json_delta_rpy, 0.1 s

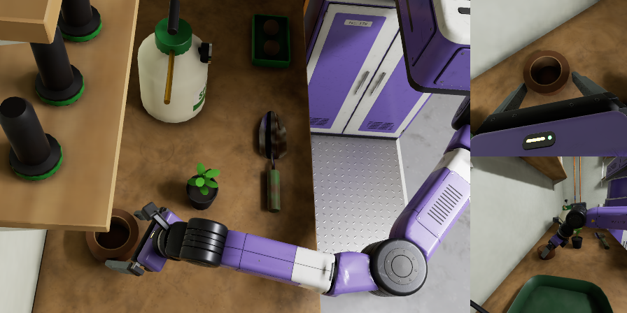R 524 -720 44, -25 -59 -77, -92 39 0, 110. Camera 898 -601 1157, -47 8 -88, -2 99 10

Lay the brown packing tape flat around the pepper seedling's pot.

{"arm": {"position": {"x": -2.9, "y": -7.2, "z": -3.4}}}
